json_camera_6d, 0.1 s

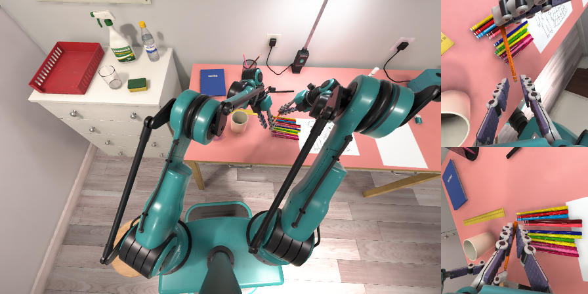R 313 -181 930, -41 13 90, 71 66 23, 8. L 228 -105 885, 41 64 65, 71 22 -67, 26. Camera 855, 0 -44 -90
{"right": {"position": [0.313, -0.181, 0.930], "rotation": [0.567, -0.739, 0.364, 0.714, 0.661, 0.230], "gripper": 0.008}, "left": {"position": [0.228, -0.105, 0.885], "rotation": [0.572, -0.736, 0.363, 0.710, 0.221, -0.669], "gripper": 0.026}}

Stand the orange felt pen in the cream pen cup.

{"right": {"position": [0.319, -0.198, 0.924], "rotation": [0.560, -0.748, 0.357, 0.718, 0.653, 0.241], "gripper": 0.000}, "left": {"position": [0.210, -0.133, 0.869], "rotation": [0.618, -0.711, 0.335, 0.685, 0.277, -0.674], "gripper": 0.026}}
